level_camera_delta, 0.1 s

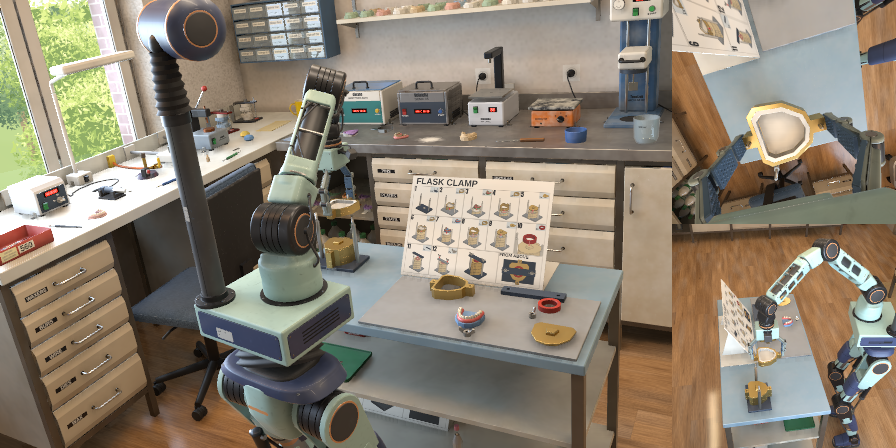R -77 668 1890, 1 100 -2, -51 -1 -86, 123. Base. Camera 893, -5 36 93, 99 13 0

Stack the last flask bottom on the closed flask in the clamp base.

R483500550502500500491
